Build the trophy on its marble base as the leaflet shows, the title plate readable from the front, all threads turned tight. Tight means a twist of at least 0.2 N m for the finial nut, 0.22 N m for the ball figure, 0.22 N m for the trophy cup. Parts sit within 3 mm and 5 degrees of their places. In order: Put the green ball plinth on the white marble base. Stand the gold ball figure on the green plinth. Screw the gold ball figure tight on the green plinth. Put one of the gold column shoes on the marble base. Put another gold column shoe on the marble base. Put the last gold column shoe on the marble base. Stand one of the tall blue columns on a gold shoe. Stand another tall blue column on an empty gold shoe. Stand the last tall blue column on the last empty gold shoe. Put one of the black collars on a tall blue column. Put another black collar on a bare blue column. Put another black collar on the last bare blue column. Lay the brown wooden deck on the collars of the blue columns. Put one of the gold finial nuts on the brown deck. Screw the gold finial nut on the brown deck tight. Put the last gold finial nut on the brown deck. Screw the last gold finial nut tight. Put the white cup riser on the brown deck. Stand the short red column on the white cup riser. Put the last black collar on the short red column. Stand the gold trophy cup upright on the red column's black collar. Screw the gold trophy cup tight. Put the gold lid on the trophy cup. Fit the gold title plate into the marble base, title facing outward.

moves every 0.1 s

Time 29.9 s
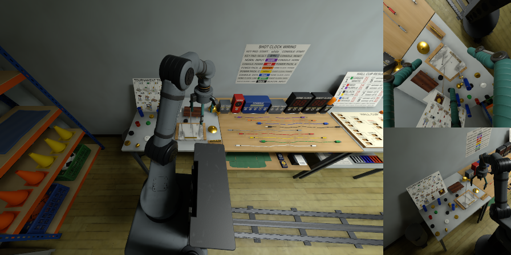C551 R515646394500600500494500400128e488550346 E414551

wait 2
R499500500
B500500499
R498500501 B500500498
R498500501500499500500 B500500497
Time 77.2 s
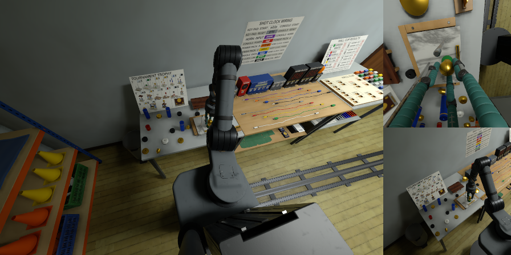C556 R533690390500600500573500432040e532562366 E483556

R500500500500546500500
R501500500500556500500
R501500500500557500500
R501500500500557500500
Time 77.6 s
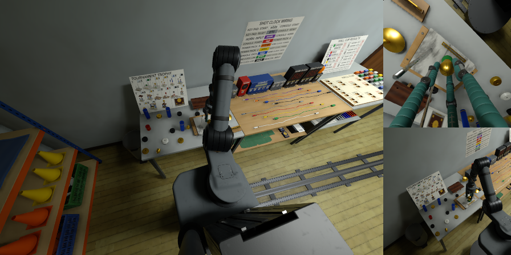C556 R533690390500600499499499400040e531562366 E483556

R501500500500558500500
R501500500500558500500
R501500500501558500500
R501500500501558500500
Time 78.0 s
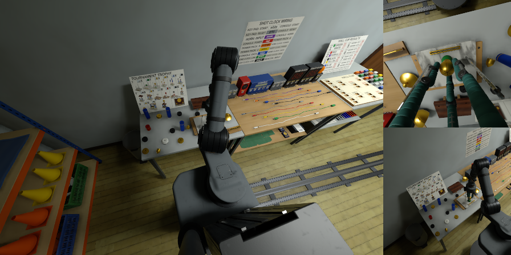C556 R533690390500600500423500437040e529563365 E483556

R501500500500554500500
R501500500500533500500
R501500500501512500500
hold
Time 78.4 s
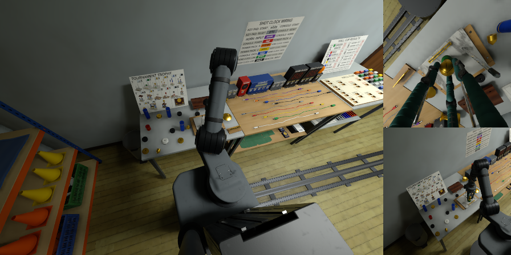C556 R533690390500600500404500473040e528563364 E483556

hold
R501500500500499500510
R501500500500499500508
hold
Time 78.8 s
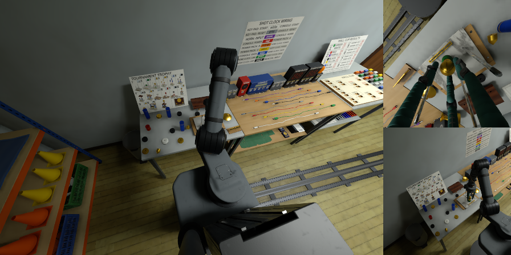C556 R533690390500600499404500473048e528564364 E483556

hold
R499499500500496500500
R499500500500478500500
R500500500500459500500
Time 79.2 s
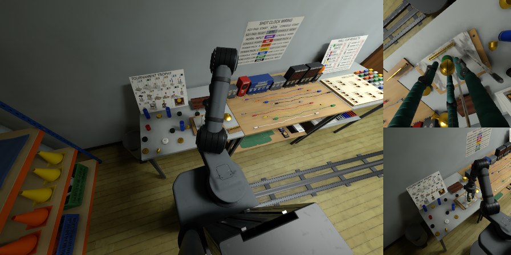C556 R533690390500600499412500452048e529563364 E483556

R500500500500450500500
R500500500500448500500
R500501500500448500500
R500500500500448500500
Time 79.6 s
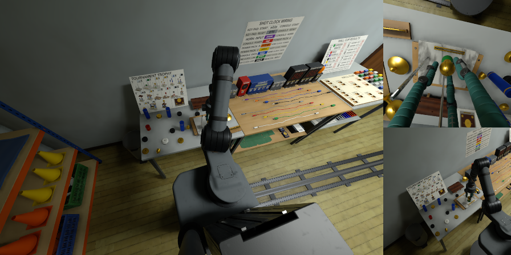C556 R533690390500600500472500404048e530563365 E483556

R500500500500448500500
R499500500500448500500
R499500500500449500500
R500500500500449500500
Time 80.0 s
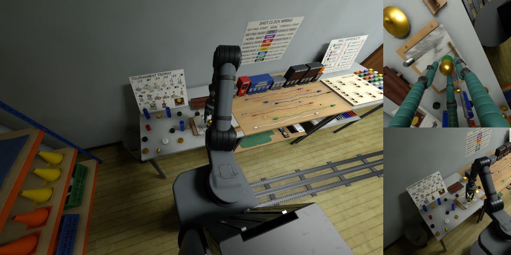C556 R533690390500600500548500412048e531562366 E483556

R500500500500448500500
R500500500500452500486
R500500500500470500500
hold
